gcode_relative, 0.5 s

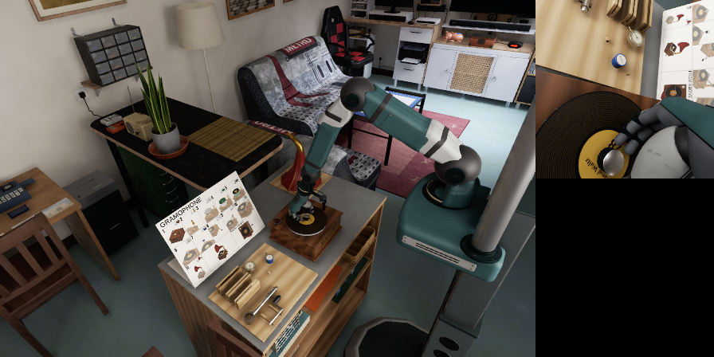R 531 47 152, -12 -46 -88, 60 67 -44, 41, tips 15 19 125, 24 75 125, 6 74 125. Base. Camera -8 891 1107, 52 -60 -60, -79 -61 -7

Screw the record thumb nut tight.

G91 G1 X-3.3 Y0.5 Z1.3 A-7.3 B8.9 C52.6 S41.0
